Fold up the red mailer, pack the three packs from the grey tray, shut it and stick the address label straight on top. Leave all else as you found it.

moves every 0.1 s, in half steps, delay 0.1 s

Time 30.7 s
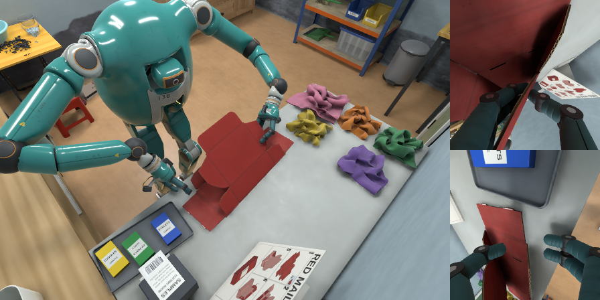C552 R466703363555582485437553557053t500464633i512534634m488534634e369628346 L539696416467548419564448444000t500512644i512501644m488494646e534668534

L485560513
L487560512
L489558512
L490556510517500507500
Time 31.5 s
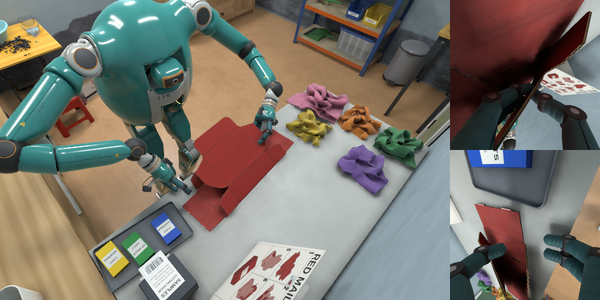C552 R466704363555582485437553557053t500464633i512534634m488534634e369629346 L537699418468544416562443447000t500516644i512505642m488495646e530671536

hold
R507498497
hold
hold
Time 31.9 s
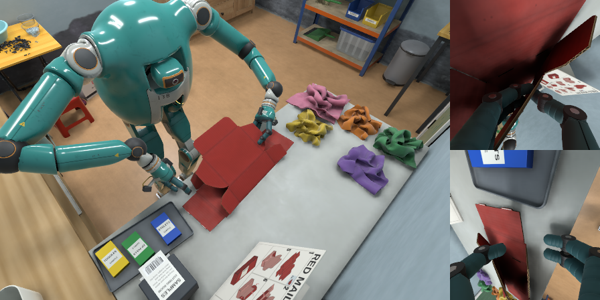C552 R466703363555582485437553557053t500464633i512534634m488534634e370629346 L537700418468544416562443446000t500516644i512505642m488495646e530671536

R505500497
hold
hold
hold
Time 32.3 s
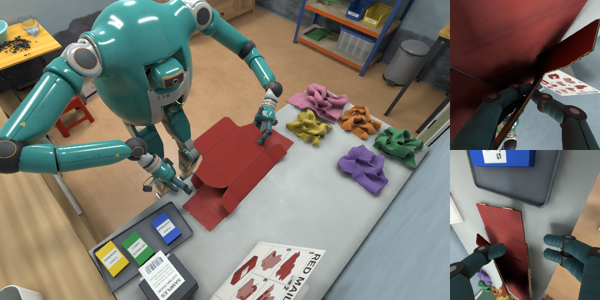C552 R466703363555582485437553557053t500464633i512534634m488534634e370629346 L536700418468544416562443446000t500515644i512505642m488495646e530671536

hold
hold
hold
hold
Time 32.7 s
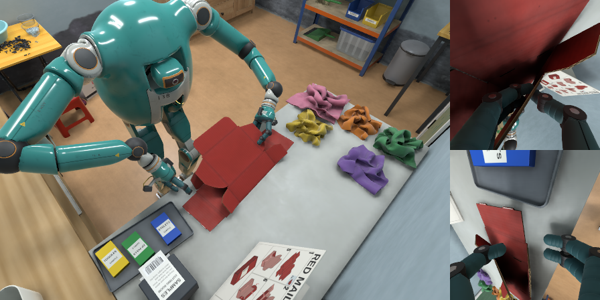C552 R466703363555582485437553557053t500464633i512534634m488534634e370629346 L536700418468545417562444446000t500515644i512505642m488495646e530671537

hold
hold
hold
hold
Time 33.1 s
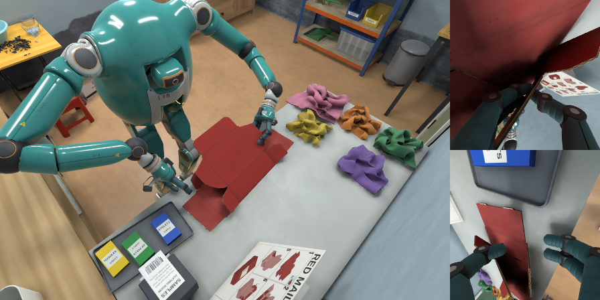C552 R466703363555582485437553557053t500464633i512534634m488534634e370629346 L536700418467545417562444446000t500515644i512505642m488495646e530671537

hold
hold
hold
hold
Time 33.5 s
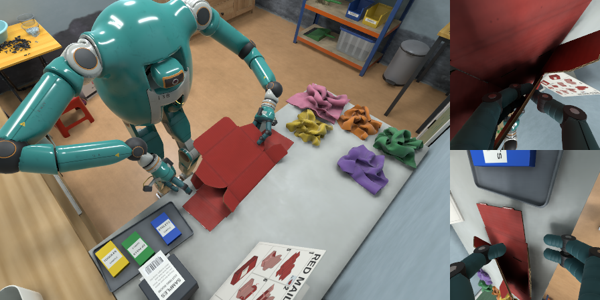C552 R466703363555582485437553557053t500464633i512534634m488534634e370629346 L536700418467545417562444445000t500515644i512505643m488494646e530671536

hold
hold
hold
hold
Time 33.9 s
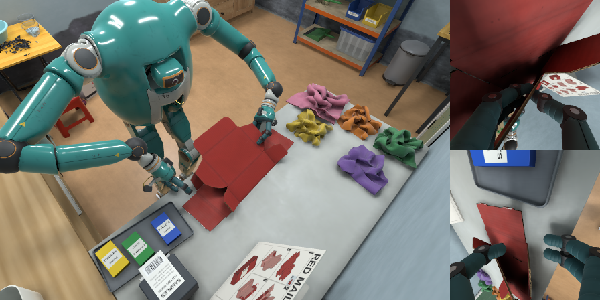C552 R466703363555582485437553557053t500464633i512534634m488534634e370629346 L536701418467545417562444445000t500515644i512505643m488494646e530671536

hold
hold
hold
hold
